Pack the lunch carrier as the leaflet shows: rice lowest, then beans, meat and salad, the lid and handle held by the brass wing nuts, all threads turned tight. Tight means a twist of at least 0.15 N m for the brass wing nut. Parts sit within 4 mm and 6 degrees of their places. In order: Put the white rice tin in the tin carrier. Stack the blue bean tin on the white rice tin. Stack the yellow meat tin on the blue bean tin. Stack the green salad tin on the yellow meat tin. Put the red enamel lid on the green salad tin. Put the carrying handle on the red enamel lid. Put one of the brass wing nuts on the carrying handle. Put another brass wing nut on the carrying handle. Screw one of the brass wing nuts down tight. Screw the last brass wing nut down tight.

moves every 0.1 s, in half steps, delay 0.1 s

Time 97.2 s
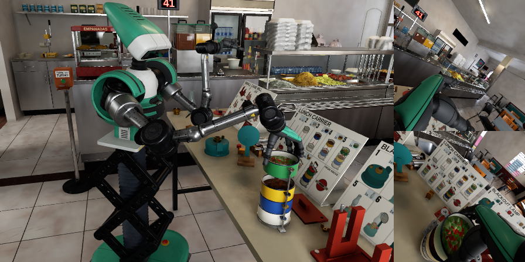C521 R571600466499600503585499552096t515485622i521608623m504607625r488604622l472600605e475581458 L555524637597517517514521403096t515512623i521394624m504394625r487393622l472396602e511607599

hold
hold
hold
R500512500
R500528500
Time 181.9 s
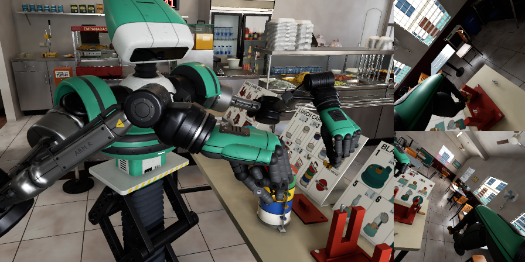C521 R530554342542591495590458490000t515538624i516554625m506544568r490541560l479540555e418568353 L592577421514599493486509599000t515460625i516446625m506455564r490458558l478459552e571574519

R500460500e503466506 L500460500e493462497
R500460500e505466505 L500460500e493462497
R500458500e505466505 L500458500e493462497
R502460500e505466505 L500460498e495462497
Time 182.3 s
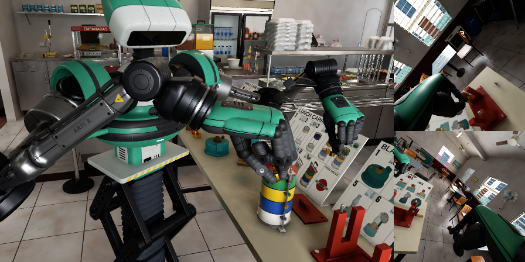C521 R530545342542591495590458490000t515538624i516554625m506544568r490541560l479540555e419560354 L592568421514599493486509599000t515460625i516446625m506455564r490458558l478459552e570566519

R502466500e505470505 L500466498e493466497
R502476498e502476508 L500476500e492472500
Re501490506
hold
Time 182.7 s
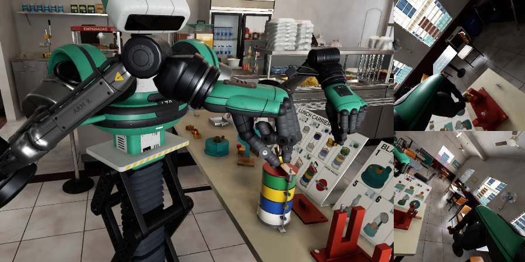C521 R530539342542591495590458490000t515538624i516554625m506544568r490541560l479540555e420554355 L592562420514599493486509599000t515460625i516446625m506455564r490458558l478459552e569559518

hold
hold
hold
hold
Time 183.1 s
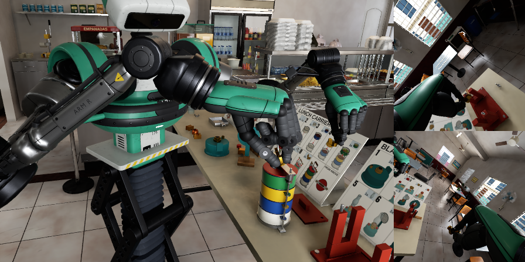C521 R530540342542591495590458490000t515538624i516554625m506544568r490541560l479540555e420554355 L592562420514599493486509599000t515460625i516446625m506455564r490458558l478459552e569559518

B500499505
B499496515
B498493527
R498498500 B498491537
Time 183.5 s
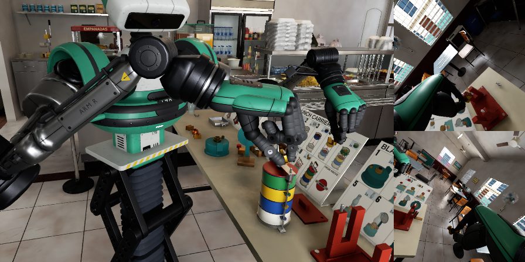C521 R533539343542591496590458493000t515538624i516554625m506544568r490541560l479540555e422554354 L593562424514599493483509598000t515460625i516446625m506455564r490458558l478459552e567559520

B498489547
B497486556
B496484564
B496483571
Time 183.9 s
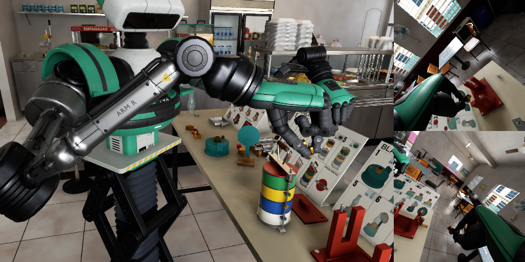C521 R546539352542591502590458505000t515538624i516554625m506544568r490541560l479540555e433554347 L594562439515599495469509595000t515460625i516446625m506455564r490458558l478459552e556559530

B497481576
B497480581
B496479583
B496480584
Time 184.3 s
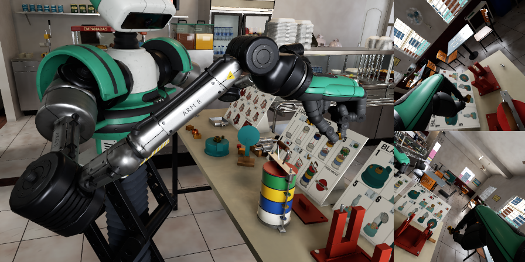C521 R563539368541591512587458525000t515538624i516554625m506544568r490541560l479540555e453554339 L591562464516599499449509586000t515460625i516446625m506455564r490458558l478459552e535559544

B496480583
L500498500 B497480582
B496481579
B496482573
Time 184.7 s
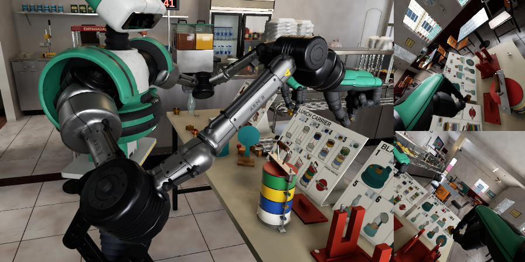C521 R578539389537591521579458545000t515538624i516554625m506544568r490541560l479540555e478554335 L582562489516599502431509571000t515460625i516446625m506455564r490458558l478459552e509559553

B497484566
B497485559
B497488551
B498490541
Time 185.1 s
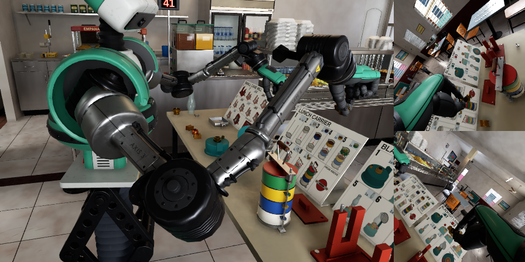C521 R585539408532591527569458559000t515538624i516554625m506544568r490541560l479540555e498554337 L571562506515599505419509557000t515460625i516446625m506455564r490458558l478459552e486559557

B499493530
B499495519
hold
hold
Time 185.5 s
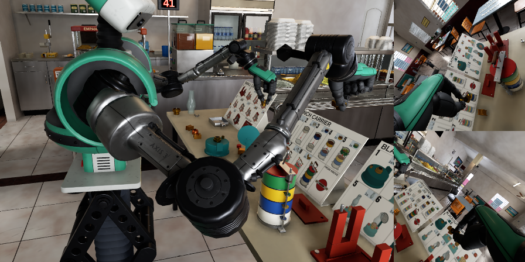C521 R588539416530591530564458564000t515538624i516554625m506544568r490541560l479540555e508554339 L566562513515599507414509551000t515460625i516446625m506455564r490458558l478459552e475559556

hold
R496514511 B500500501
R494532522498500502500
R488552535495498505500
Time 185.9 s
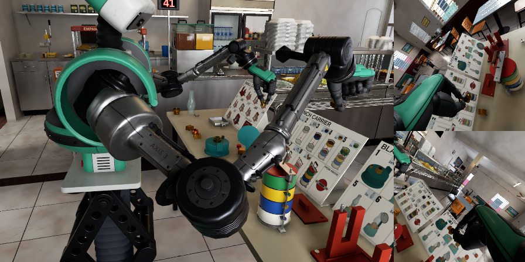C521 R587541417530591530564458564000t515538624i516554625m506544568r490541560l479540555e508554339 L565562514515599507414509551000t515460625i516446625m506455564r490458558l478459552e475559556

R484566546493496507500 L500502498
R482578556488496511500 L501512485
R483582560487496515500 L504526469
R481582563485494515500 L508542447t502492497i501507498r499499499
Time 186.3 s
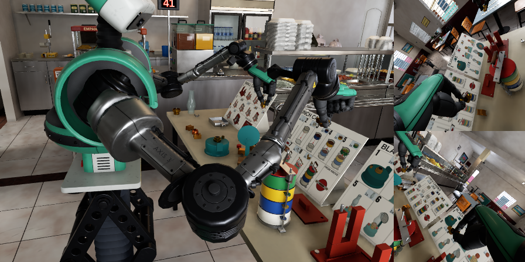C521 R584556427524594524565466568000t515538624i516554625m506544568r490541560l479540555e509558342 L566563512515599507414509551000t515460625i516446625m506455564r490458558l478459552e475559556

R481586563483494518500 L511554431
R483588560483494516500 L512560416
R484586556483494516500 L514564412500498500500
R485584548486496513500 L511566418
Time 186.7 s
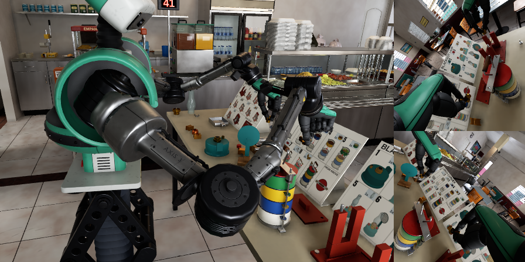C521 R579574439512598514565482574000t515538624i516554625m506544568r490541560l479540555e513563350 L568575497514599506414509551000t515460624i516445626m506455564r490458557l478459552e478564551

R487576539489498508500 L509564431
R492562524494498503500 L505556454
R494544513 L503544473
R499524504 L500524490
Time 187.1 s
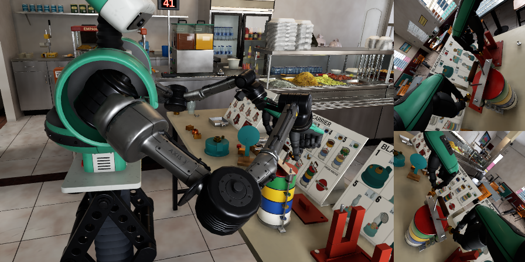C521 R577588446506600507564491576000t515538624i516554625m506544568r490541560l479540555e515567357 L570587485514599507414509550000t515460624i516445626m506455564r490458557l478459552e482571544

R498508502
hold
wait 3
R500498498
hold
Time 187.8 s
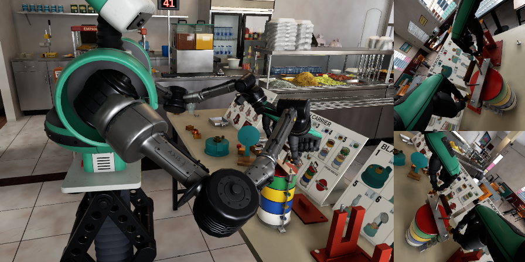C521 R577590446506600507564490576000t515538624i516554625m506544568r490541560l479540555e514569357 L570589484514599506414509550000t515460624i516445626m506455564r490458557l478459552e481572543

hold
hold
R492504500498500500500
R487508498
R487512498498500500500
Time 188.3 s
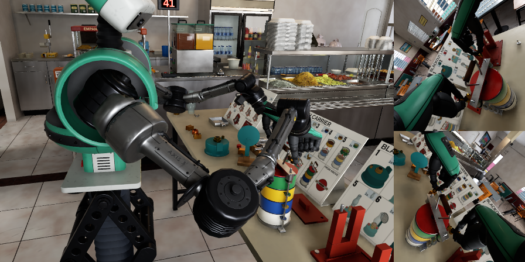C521 R576590446506600507564491576000t515538624i516554625m506544568r490541560l479540555e514569356 L570589484514599506414509550000t515460624i516445626m506455564r490458557l478459552e481572543

R494510499
R498508500498500500500 Lt500493498
hold
hold
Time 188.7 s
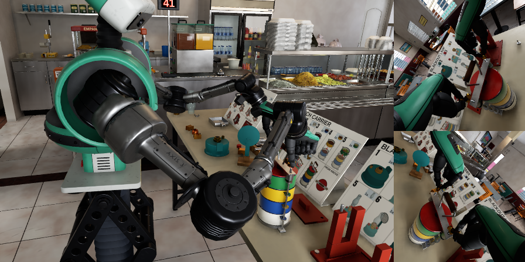C521 R575593446506600506564492576000t515538624i516554625m506544568r490541560l479540555e513569356 L570589484514599506414509550000t515460624i516445626m506455564r490458557l478459552e481572543

hold
R502500500
R504502501
R504504501
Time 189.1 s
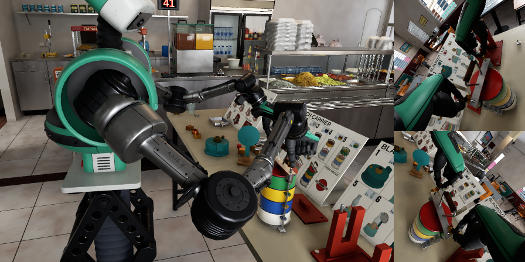C521 R575593446506600505564492576000t515538624i516554625m506544568r490541560l479540555e513569356 L570589484514599506414509550000t515460624i516446626m506455564r490458557l478459552e481572543

R504504501
hold
R500502498
hold
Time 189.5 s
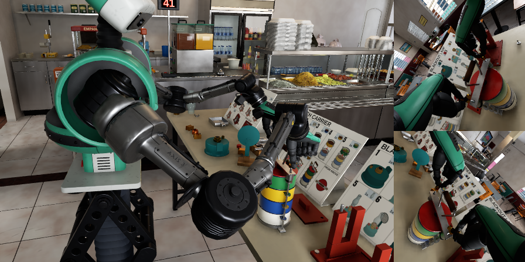C521 R576594446506600505564492576000t515538624i516554625m506544568r490541560l479540555e513569357 L570589484514599506414509550000t515460624i516446626m506455564r490458557l478459552e481572543

R498500498
R498500500
R498500502
R501500504 L500500500
hold
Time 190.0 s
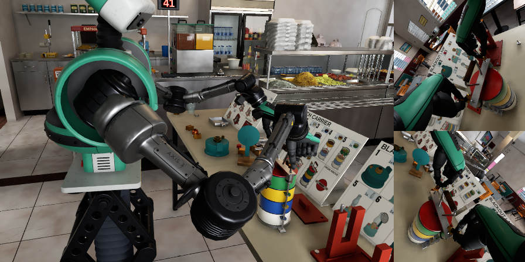C521 R576594446506600505564492576000t515538624i516554625m506544568r490541560l479540555e513570356 L570589484514599506414509550000t515460624i516446626m506455564r490458557l478459552e481572543

R502500502
R504500499
R504502497
hold
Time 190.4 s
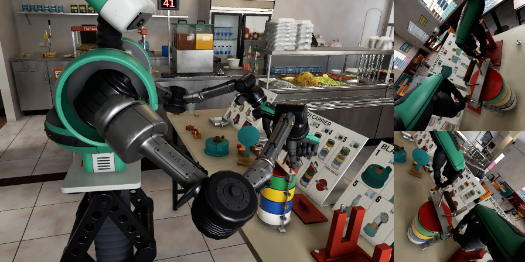C521 R576594446506600505564492576000t515538624i516554625m506544568r490541560l479540555e513570357 L570589484514599506414509550000t515460624i516446626m506455564r490458557l478459552e481572543

R497500496
R496500499
hold
R498500502
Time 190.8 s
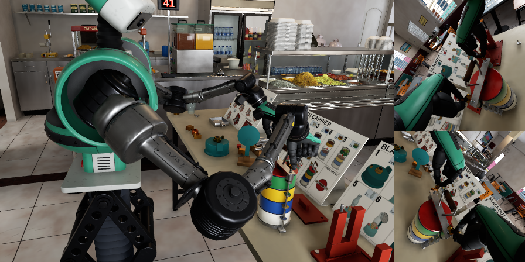C521 R576595446506600505564492576000t515538624i516554625m506544568r490541560l479540555e513570356 L570589484514599506414509550000t515460624i516446626m506455564r490458557l478459552e481572543

R499500504
R501500504
R502502502
R504500499
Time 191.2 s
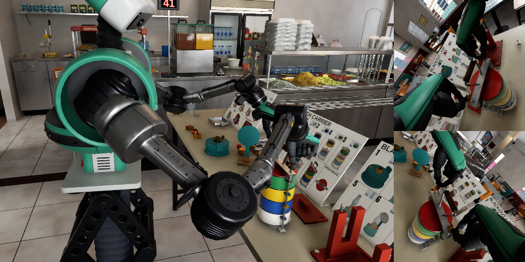C521 R576595446506600505564492576000t515538624i516554625m506544568r490541560l479540555e513570357 L570589484514599506414509550000t515460624i516446626m506455564r490458557l478459552e481572543

R502500498
R499500496
hold
R498502498
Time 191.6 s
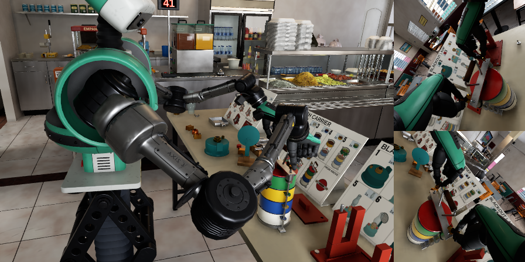C521 R576595446506600505564492576000t515538624i516554625m506544568r490541560l479540555e513570357 L570589484514599506414509550000t515460624i516446626m506455564r490458557l478459552e481572543

R498502500
hold
R500502502
hold
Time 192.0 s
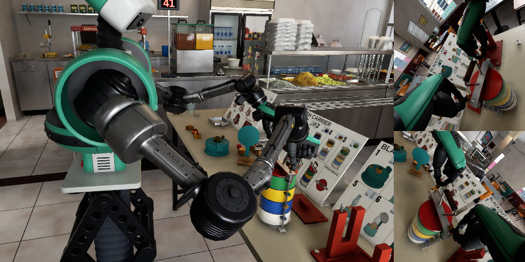C521 R576595446506600505564492576000t515538624i516554625m506544568r490541560l479540555e513570357 L570589484514599506414509550000t515460624i516446626m506455564r490458557l478459552e481572543

hold
hold
R498502500 L498494502
R500504500t500503499i500497499 L498490502
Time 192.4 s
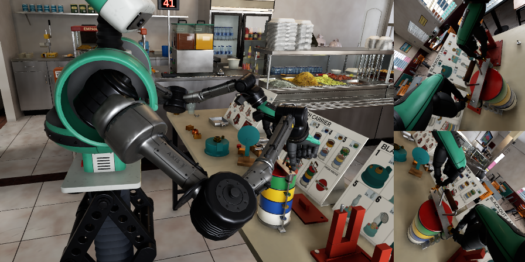C521 R576596446506600505564492576000t515538624i516554625m506544568r490541560l479540555e513570357 L570589484514599506414509550000t515460624i516446626m506455564r490458557l478459552e481572543

R500504498t500501500i500499500 L498490502
Rt500499500i500501500
Rt500499500i500501500 L500498500
Rt500498500i500502500
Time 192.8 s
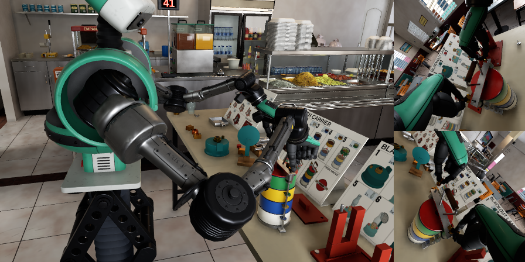C521 R576596446506600505564492576000t515537624i516555626m506544568r490541560l479540555e513570357 L570588484514599506414509550000t515460624i516446626m506455564r490458557l478459552e481571544

Rt500497500i500503500
Rt500494500i499507500m500500501r500500501l500500501
Rt500489500i499512500m500500502r500500502l500500502
Rt500485500i499516500m500500502l500500503
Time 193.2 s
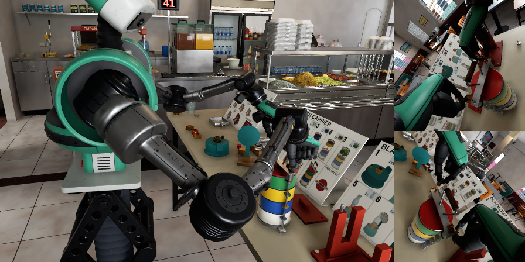C521 R576596446506600505564492576004t515533624i516559625m506544569r491541561l479540555e513570357 L570588484514599506414509550000t515460624i516446626m506455564r490458557l478459552e482571544

Rt500484500i499516500m500500502r499500502l500500502
Rt500490500m500500502r499500502l500500502
Rm500500502
Rm500500503r500500502
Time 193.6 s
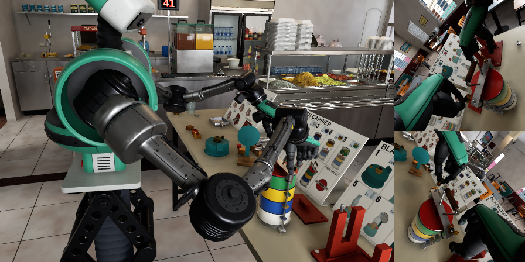C521 R576596446506600505564492576028t515517624i515577625m506544571r490541563l478540558e513570357 L570588484514599506414509550000t515460624i516446626m506455564r490458557l478459552e482571544

Rl500499501
hold
Rr500499501
R500498500l501500501
R498486500r500499501
R496474501502500500500
R487472496508502498500
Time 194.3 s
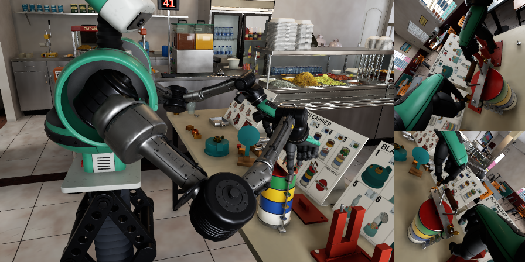C521 R576596446506600505564492576030t515516624i515578625m506544574r490540566l479539560e513570357 L570588484514599506414509550000t515460624i516446626m506455564r490458557l478459552e482571544

R476482490516504497500
R460494485523508494500
R452504481529510492500
R447508478533510494500e430508432
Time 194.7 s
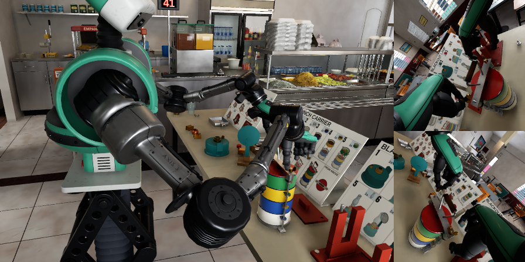C521 R572592445509598515566483573030t515516624i515578625m506544574r490540566l479539560e508571351 L570588485514599506414509550000t515460624i516446626m506455564r490458557l478459552e482571544

R447510480533508494500
R452508483529508494500
R461506487524506495500
R476504492514504497500
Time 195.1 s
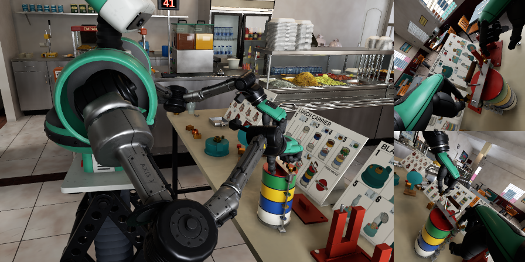C521 R561593441515592536570464562030t515516624i515578625m506544574r490540566l479539560e494572338 L570588484514599506414509550000t515460624i516446626m506455564r490458557l478459552e481571544

hold
hold
hold
hold
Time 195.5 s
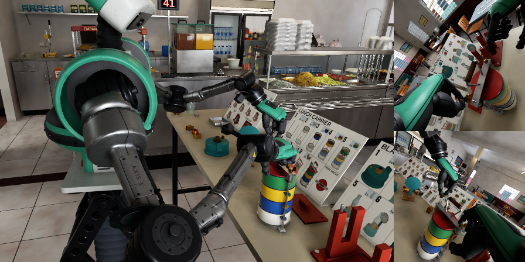C521 R558593441517589541570460559030t515516624i515578625m506544574r490540566l479539560e489572335 L570588484514599506414509550000t515460624i516446626m506455564r490458557l478459552e481571544

L495504497t502493498i501508497
L491510496
L491514498
L498512500
